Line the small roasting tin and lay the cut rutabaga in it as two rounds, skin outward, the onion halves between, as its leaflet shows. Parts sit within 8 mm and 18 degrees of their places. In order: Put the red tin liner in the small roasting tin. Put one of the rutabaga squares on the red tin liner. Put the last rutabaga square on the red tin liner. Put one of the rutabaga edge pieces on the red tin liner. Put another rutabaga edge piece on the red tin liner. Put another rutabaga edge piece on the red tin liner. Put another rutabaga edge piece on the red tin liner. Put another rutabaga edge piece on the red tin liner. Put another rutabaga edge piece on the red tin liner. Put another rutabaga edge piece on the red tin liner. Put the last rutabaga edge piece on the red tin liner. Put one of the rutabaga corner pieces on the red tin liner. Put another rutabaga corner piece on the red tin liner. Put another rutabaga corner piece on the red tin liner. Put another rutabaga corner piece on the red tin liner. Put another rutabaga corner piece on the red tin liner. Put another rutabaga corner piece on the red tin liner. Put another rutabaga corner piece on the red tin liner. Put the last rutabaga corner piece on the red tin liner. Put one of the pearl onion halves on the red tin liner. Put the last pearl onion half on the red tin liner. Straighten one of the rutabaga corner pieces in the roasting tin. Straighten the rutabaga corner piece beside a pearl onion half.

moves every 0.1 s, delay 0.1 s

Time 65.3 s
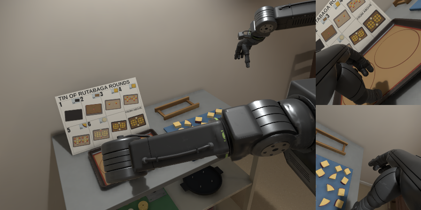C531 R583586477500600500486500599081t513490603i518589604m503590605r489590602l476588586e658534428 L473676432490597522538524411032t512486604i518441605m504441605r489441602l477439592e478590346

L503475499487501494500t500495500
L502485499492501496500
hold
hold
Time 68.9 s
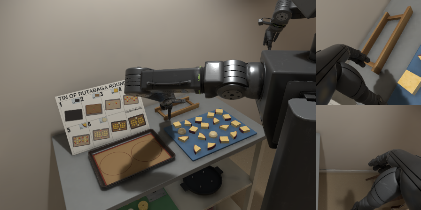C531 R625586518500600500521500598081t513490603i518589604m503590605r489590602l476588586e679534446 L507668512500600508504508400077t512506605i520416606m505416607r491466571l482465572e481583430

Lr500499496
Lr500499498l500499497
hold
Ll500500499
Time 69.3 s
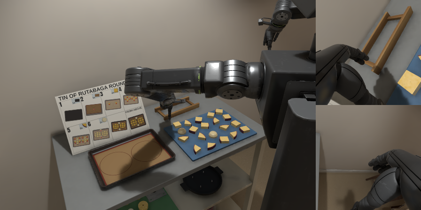C531 R625586518500600500521500598081t513490603i518589604m503590605r489590602l476588586e679534446 L507668513500600508504508400081t512510603i520411604m506410605r492466556l482467551e480583430

Ll501500499
hold
L502499499t500492502i500506502m500503500
L510500501498502500500t500486502i500513502m500508500
L521502505497504500500t500483501i500515501m500512500
L537504510495507500500i500511500m500512500
L549506514494509500500t500491500i500509500m500512500
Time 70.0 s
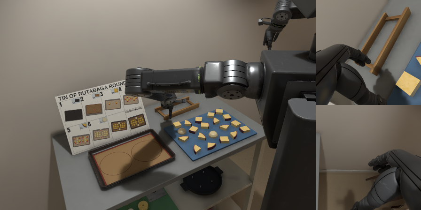C531 R625586518500600500521500598081t513490603i518589604m503590605r489590602l476588586e679534446 L508668513500600507503507400071t512501605i520420606m506415605r492466556l482467550e481584431

L559507516495511500500i500504500m500510500
L563508517497512500500i500504500m500505500
L564508517499512500500t500497500i500499500m499500500
L564507517500512500500t501493499i500501499m500501499r500500499
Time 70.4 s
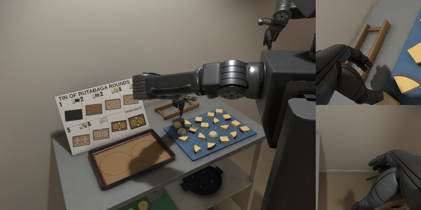C531 R625586518500600500521500598081t513490603i518589604m503590605r489590602l476588586e679534446 L524671518500600501493501400047t512490605i520430606m506430605r492466556l482467550e486593439

L564506518500512500500t500500499i500501500m500502500r500500499
L564505518500512500500t500497500i500503500m500504500
L563506517500512500500t500504500i500501500m500501500r500500501e536521531
L561508516501512500500e537518530
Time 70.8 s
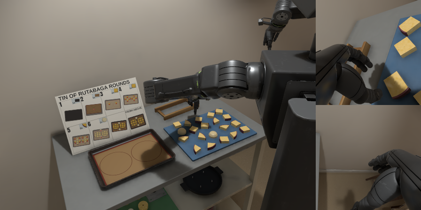C531 R625586518500600500521500598081t513490603i518589604m503590605r489590602l476588586e679534446 L547674525500600499478500403042t513487604i520432605m505432605r492466555l482467550e496602449

L552507513501510500500t500503500
L540506510501508500500
L525503505
hold
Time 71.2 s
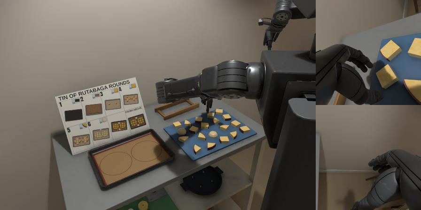C531 R625586518500600500521500598081t513490603i518589604m503590605r489590602l476588586e679534446 L565676530500600500466500406044t513489604i520432605m505432605r492466556l482467550e507608457

hold
hold
hold
hold
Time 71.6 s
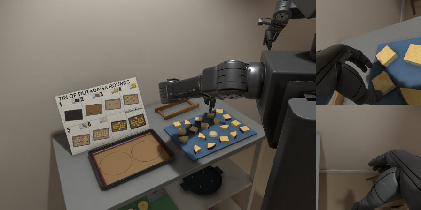C531 R625586518500600500521500598081t513490603i518589604m503590605r489590602l476588586e679534446 L568677531500600500464500407045t513489604i520432605m505432605r492466556l482467550e509609458

L501510500
L500521500
L500527500
L501524499
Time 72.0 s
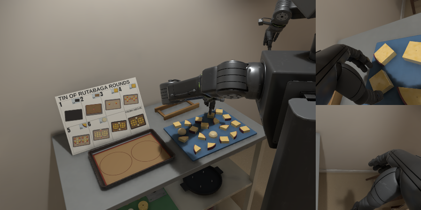C531 R625586518500600500521500598081t513490603i518589604m503590605r489590602l476588586e679534446 L568681531500600500464500407045t513489604i520432605m505432605r492466556l482467550e510610458

L501515499
L501507499
hold
hold
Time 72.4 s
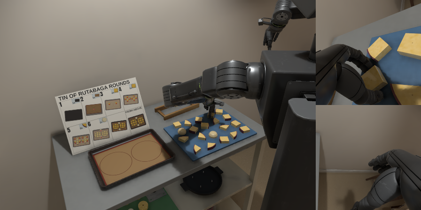C531 R625586518500600500521500598081t513490603i518589604m503590605r489590602l476588586e679534446 L568686531500600500464500407045t513489604i520432605m505432605r492466556l482467550e512613458

hold
Lt500494500i500506500m500505500
Lt500489500i500511500m500511500
Lt500489500i500511500m500512500
Lt500497500i500501500m500501500r500500499
Lt501492498i499502499m500500499r500500498l500500499
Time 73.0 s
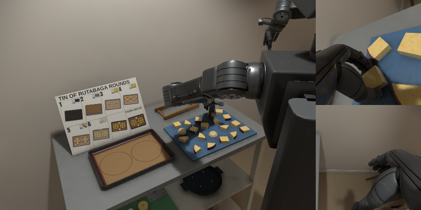C531 R625586518500600500521500598081t513490603i518589604m503590605r489590602l476588586e679534446 L568686531500600500465500407033t513484605i520438606m505438605r492466556l482467550e512613458

Lt501485496i499504498m500502498r500500497l500500498
Li499506498m500505498
Lt501486497i499509498m500508498r500500498l501500498
L501496498r500500498l501500498
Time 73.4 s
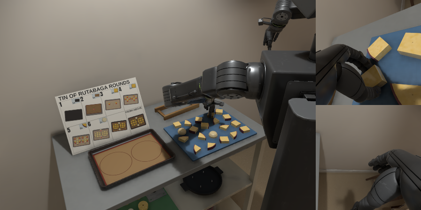C531 R625586518500600500521500598081t513490603i518589604m503590605r489590602l476588586e679534446 L568686531500600500465500407031t513481604i520438605m505437605r492466554l482467548e512613458

L501489498t501488498i499509499r500500498
L500483498r500500498l500500498
L499479498
L492479493500498500500t502486497m499505499r500500498l500500498
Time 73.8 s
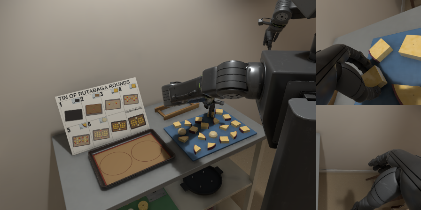C531 R625586518500600500521500598081t513490603i518589604m503590605r489590602l476588586e679534446 L568684531500600500465500406030t512482604i520440605m506439605r492466551l483467546e511612458

L480479484500496500500
L465481473500492501500
L452484464500487501500r500499498l500499499
L444488459500484500500
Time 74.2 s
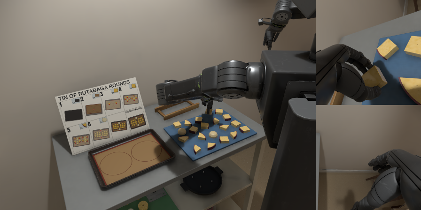C531 R625586518500600500521500598081t513490603i518589604m503590605r489590602l476588586e679534446 L562677527500600500468500405030t513482604i520439605m505439605r492467549l482467544e504608455

L441491456500483500500
L440494456500483500500
L440495455500483500500
L440497455499483500500
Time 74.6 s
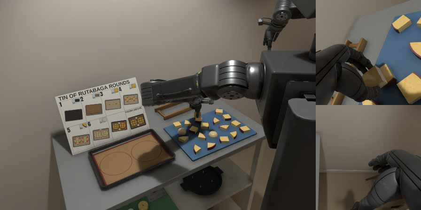C531 R625586518500600500521500598081t513490603i518589604m503590605r489590602l476588586e679534446 L543674514500600501486501401030t513482604i520439605m505439605r492466548l482466543e490600442

L440498455499484500500t501486496r499499499l500499499
L440499455499484501500
L440500455499484500500
L439500455499483500500
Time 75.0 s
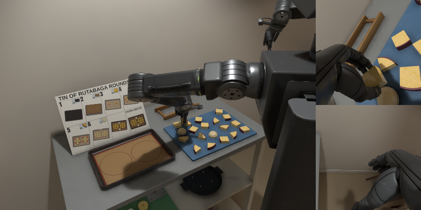C531 R625586518500600500521500598081t513490603i518589604m503590605r489590602l476588586e679534446 L524674500500600501505501400030t513481604i520439605m505439605r491465547l482465543e481587431

L439501455499483500500
L440503456500484500500
L441506456500484501500
L441510456500484501500
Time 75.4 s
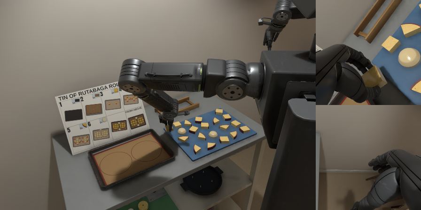C531 R625586518500600500521500598081t513490603i518589604m503590605r489590602l476588586e679534446 L503674485500600500524500403030t513481604i520439605m505439605r491465547l482465543e478573424

L442514457500484501500
L447515460499486500500
L456514467499488500500
L469510476500491500500
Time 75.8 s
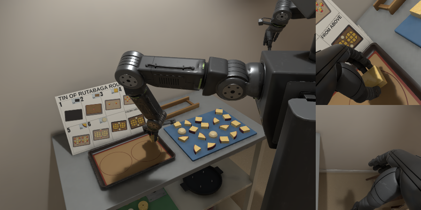C531 R625586518500600500521500598081t513490603i518589604m503590605r489590602l476588586e679534446 L486678473499600500539501408030t513481604i520439605m505439605r491465547l482465543e478567421

L483505486
Lt500487497m500506498r500499500
hold
hold
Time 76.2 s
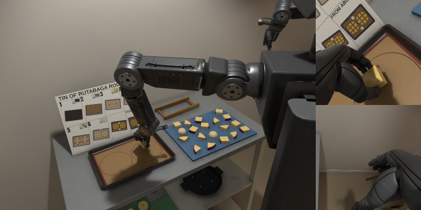C531 R625586518500600500521500598081t513490603i518589604m503590605r489590602l476588586e679534446 L476681466500600500548500412030t512481604i520439605m505439605r491465547l482465543e478567421

hold
L501506499
L501513499
L501519499499499500500
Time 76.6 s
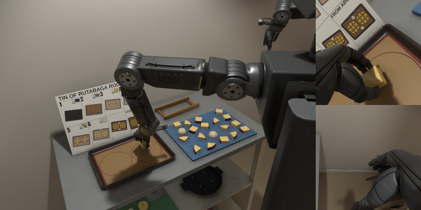C531 R625586518500600500521500598081t513490603i518589604m503590605r489590602l476588586e679534446 L476681466500600500548500412030t512481604i520439605m505439605r491464547l482465543e478568421

L501519499
L501513499
hold
hold
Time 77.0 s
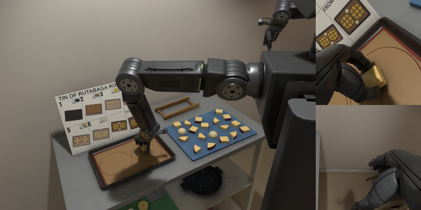C531 R625586518500600500521500598081t513490603i518589604m503590605r489590602l476588586e679534446 L476687466500600499548500412030t512481604i520439605m505439605r491464547l482465543e478573422

hold
Lt501490498i500506499m500504499
L501498498t500497500i500502500m500502500
Lt500501500i500499500m500499500
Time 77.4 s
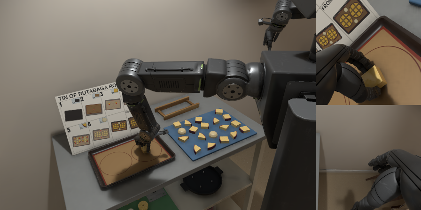C531 R625586518500600500521500598081t513490603i518589604m503590605r489590602l476588586e679534446 L476688466500600499548500412030t512482604i520439605m505439605r491464547l482465543e478574422

L501497499t500501500i500499500m500499500
L501493499t500501500i500498500m500498500
L501487499t500502500i500498500m500498500
L501482499t500503500i500496500m500497500
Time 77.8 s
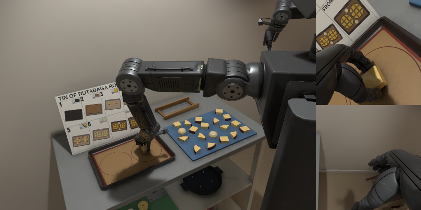C531 R625586518500600500521500598081t513490603i518589604m503590605r489590602l476588586e679534446 L476687466500600499548500412035t512484604i520437606m505437605r491464547l482465543e478573422

L502479501501501500500
L508476507501504500500r500500501l500500502
L514475514501508500500t501501500r500502505l500501502e500485494
L517479517500514500500t501501500r500501504l501502505
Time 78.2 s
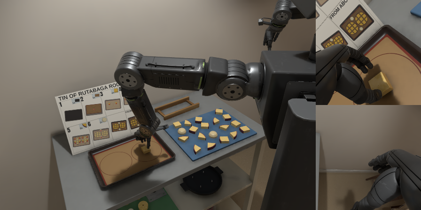C531 R625586518500600500521500598081t513490603i518589604m503590605r489590602l476588586e679534446 L477680467499600500546500411040t512487604i520434606m505434605r491464548l482465543e478568421

L517485517500520499500l500501503
L517490516500523499500r500502503
L517492516501524499500r500502503l500500501
L518494517501524500500r500501503
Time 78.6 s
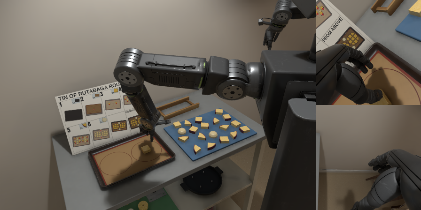C531 R625586518500600500521500598081t513490603i518589604m503590605r489590602l476588586e679534446 L483675473500600500526500404041t512487604i520434606m505434605r491466553l481467547e478565420

L519495519501525500500l501500501
L520495520500525500500l500500501
L521496521500525500500r500499501l500500501
L521497521500524500500l500500501
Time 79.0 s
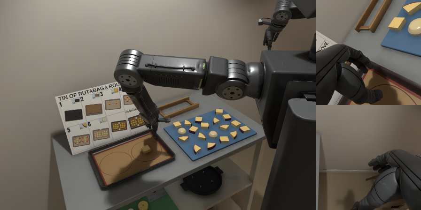C531 R625586518500600500521500598081t513490603i518589604m503590605r489590602l476588586e679534446 L489674480500600500498500400041t512487604i520434606m505434605r491467555l482467548e478566420

L522498521500524500500l501500501
L521498521500524500500
L522498522500524500500
L522499522501524500500l500500501
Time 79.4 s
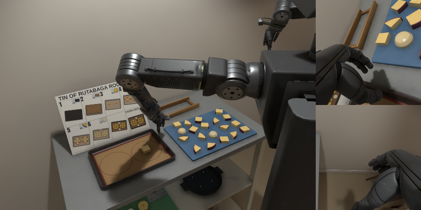C531 R625586518500600500521500598081t513490603i518589604m503590605r489590602l476588586e679534446 L496674487500600500471500404041t512487604i520434606m505434605r491466556l482467549e478569422

L522499522501524500500
L522500522500524500500
L522500522500524500500
L522501521500525500500
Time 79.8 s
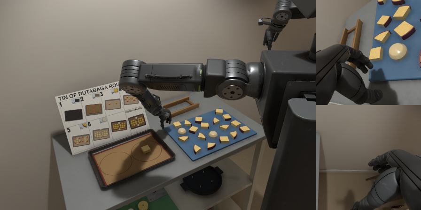C531 R625586518500600500521500598081t513490603i518589604m503590605r489590602l476588586e679534446 L503674495500600500445500416041t512487604i520434606m505434605r491466556l482467550e478575425

L521502521500525500500
L521503521500524500500e510528518
L521504521500524500500e513528522
L522504522501524500500
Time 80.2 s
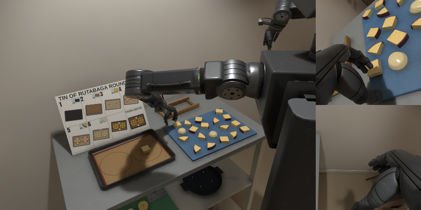C531 R625586518500600500521500598081t513490603i518589604m503590605r489590602l476588586e679534446 L510675502500600499424500435041t512487604i520434606m505434605r491466556l482467550e481585430

L522504521501524500500
L519504518500520500500
L515503514500516500500
L510501508500510500500
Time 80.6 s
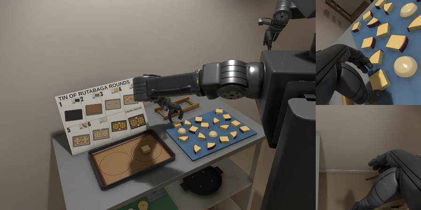C531 R625586518500600500521500598081t513490603i518589604m503590605r489590602l476588586e679534446 L516677509501600500410500456041t512487604i520434606m505434605r491466556l482467550e486593438

hold
L502499500
hold
hold
hold
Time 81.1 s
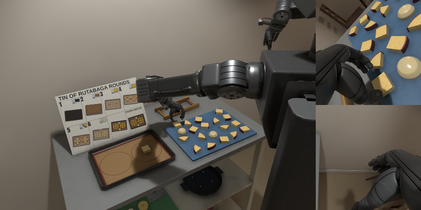C531 R625586518500600500521500598081t513490603i518589604m503590605r489590602l476588586e679534446 L518677511501600500407501463041t512487604i520434606m505434605r491466556l482467550e488596441

L501510499t500502500i500498500m500498500
L501521500500500501500
L501527500i500499500
L501524500
L501515499
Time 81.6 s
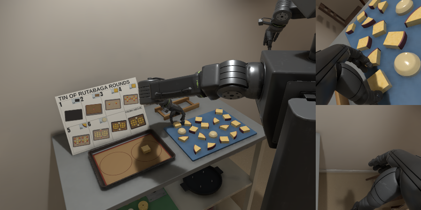C531 R625586518500600500521500598081t513490603i518589604m503590605r489590602l476588586e679534446 L518681511500600499407500463044t512489604i520432606m505432605r491466556l482467550e490600442

L501507498
hold
hold
hold
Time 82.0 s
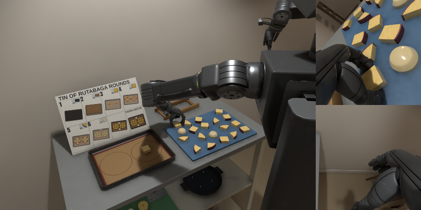C531 R625586518500600500521500598081t513490603i518589604m503590605r489590602l476588586e679534446 L518687511500600499407500462044t512489604i520432606m505432605r491466556l482467550e492602443

hold
Lt500494500i500505500m500506500
Lt500488500i500511500m500511500
Lt500497500i500504500m500504500
Lt501494499i500503499m500502499r500500499l500500499
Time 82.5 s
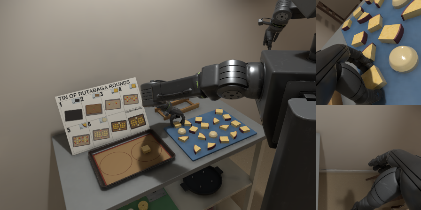C531 R625586518500600500521500598081t513490603i518589604m503590605r489590602l476588586e679534446 L518687511500600500407500462035t512485604i520437606m505437605r491466556l482467550e492602443

Lt501489498i499503499m500503498r500500497l500500498
Lt501484497i499506499m500506498l501500498
Lt501486497l501500498
Lt501486497i499509498m500508498r500500498l501499498
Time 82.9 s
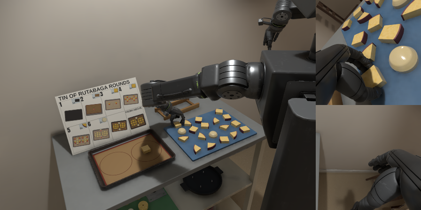C531 R625586518500600500521500598081t513490603i518589604m503590605r489590602l476588586e679534446 L518687511500600500407500462031t513482604i520438605m505438605r491466553l482467548e492602443

L501495499r500500498
L501489499r500500498l500500498
L500483499i500508499r500500498l500500498
L500480498
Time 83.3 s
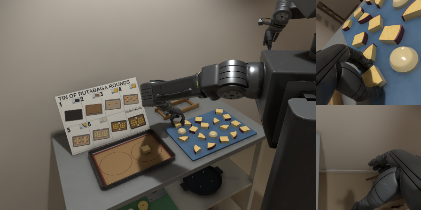C531 R625586518500600500521500598081t513490603i518589604m503590605r489590602l476588586e679534446 L518686511500600500407500463030t513481604i519439605m505439605r492466551l482466546e491602443

L495479494501498500500r500500498l500500498
L485479486501494500500
L476481478500489500500
L471485473500483500500r500499498l500499499
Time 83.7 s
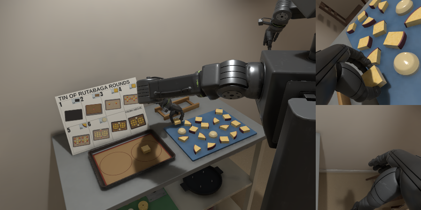C531 R625586518500600500521500598081t513490603i518589604m503590605r489590602l476588586e679534446 L516679510500600500408500460030t513481604i520439605m505439605r492466549l482466544e488596440

L469489472500479500500
L468492472500476500500
L467493471500476500500
L466494470500476499500
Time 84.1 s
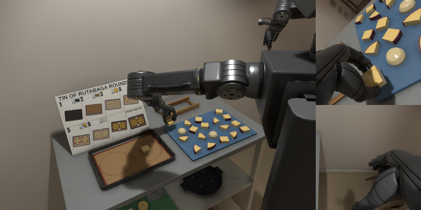C531 R625586518500600500521500598081t513490603i518589604m503590605r489590602l476588586e679534446 L507676502499600500417500445030t513481604i520439605m505439605r492465547l482465543e481586431

L465495469500476499500r500499500
L464496468500476500500
L462497467500476500500
L461498466500476500500
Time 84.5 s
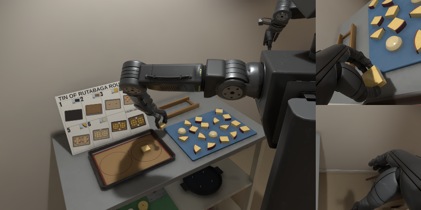C531 R625586518500600500521500598081t513490603i518589604m503590605r489590602l476588586e679534446 L496674493500600501435501424030t513481604i520439605m505439605r492465547l482465543e478575425

L461498466500475500500
L461499466500475500500
L462499466500475501500
L462500466500476501500
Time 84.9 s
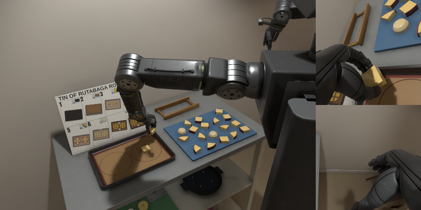C531 R625586518500600500521500598081t513490603i518589604m503590605r489590602l476588586e679534446 L483673483500600501458501409030t513481604i520439605m505439605r492464547l482465543e477568419

L463501466499476500500
L463501466499476500500e497504469
L463502466500475500500e498507467
L463503466500475500500e499510466
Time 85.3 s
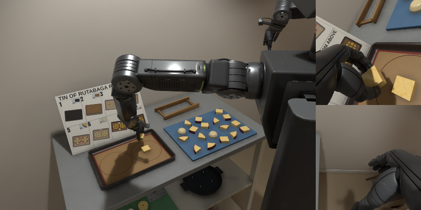C531 R625586518500600500521500598081t513490603i518589604m503590605r489590602l476588586e679534446 L469674470500600500489500401030t513481604i520439605m505439605r492464547l482465543e476567410

L463506465500475500500e501511466
L463507466500476500500e501516468
L463510467500476501500e502519470
L463512467500476501500e505523471
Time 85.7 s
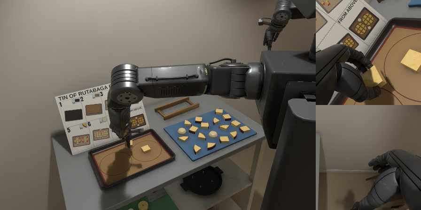C531 R625586518500600500521500598081t513490603i518589604m503590605r489590602l476588586e679534446 L457675461500600500514500401030t513481604i520439605m505439605r492464547l482465543e476570398

L466513469500478500500e506524476
L471512473500481500500
L480509481500486500500
L489504489
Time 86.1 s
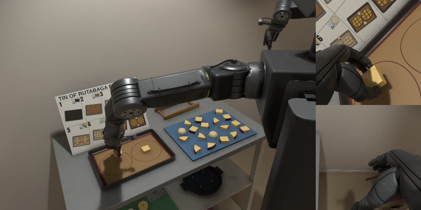C531 R625586518500600500521500598081t513490603i518589604m503590605r489590602l476588586e679534446 L444680450500600500541500409030t513481604i520439605m505439605r492464547l482465543e478577390

hold
hold
hold
hold
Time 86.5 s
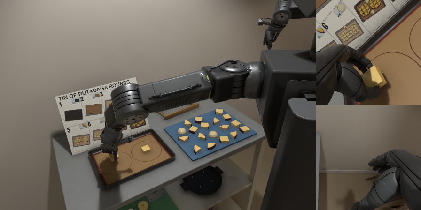C531 R625586518500600500521500598081t513490603i518589604m503590605r489590602l476588586e679534446 L441681447500600500548500412030t513481604i520439605m505439605r492464547l482465543e478579388

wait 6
Le501501500
Re499500501 L500499499e506516484
Le513531471
Le520546463
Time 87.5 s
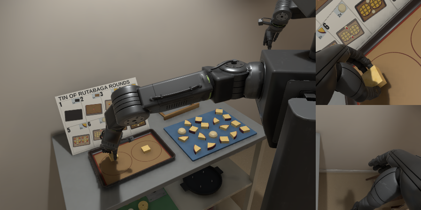C531 R625586518500600500521500598081t513490603i518589604m503590605r489590602l476588586e679534446 L441681447499600500548500412030t513481604i520439605m505439605r492464547l482465543e479580387

L505500499t501486497m500506499e525553465
L505506498e521544479
L503514499500502500500e513533494
L502519500
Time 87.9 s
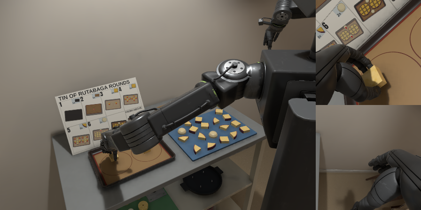C531 R625586518500600500521500598081t513490603i518589604m503590605r489590602l476588586e679534446 L441681447500600500548500412030t512481604i520439605m506439605r492464547l482465543e485595376

L501520500
L501514499
hold
hold
